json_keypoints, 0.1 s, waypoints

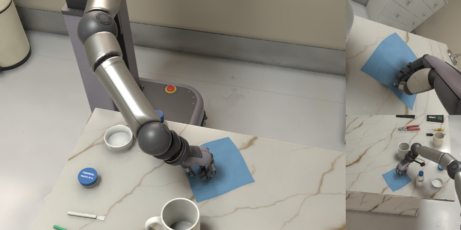R 387 -581 13, -3 -3 -100, 84 53 -4, 7, tips 12 29 104, 17 48 106, 3 50 106, -10 50 102. Camera 586 -1226 995, -23 62 -75, 96 28 -7
{"arm": {"points": [391.2, -577.9, 133.0, 375.7, -588.6, 13.7, 398.9, -573.9, 12.5], "thumb": [12.3, 29.1, 104.4], "index": [16.8, 48.5, 105.7], "middle": [3.3, 49.9, 105.6], "ring": [-10.3, 49.7, 102.3]}}

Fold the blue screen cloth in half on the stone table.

{"arm": {"points": [391.7, -576.8, 132.9, 363.4, -595.3, 14.5, 410.0, -565.6, 11.7], "thumb": [12.3, 18.0, 104.4], "index": [17.9, 70.0, 104.7], "middle": [4.5, 66.5, 104.5], "ring": [-10.3, 57.7, 102.3]}}
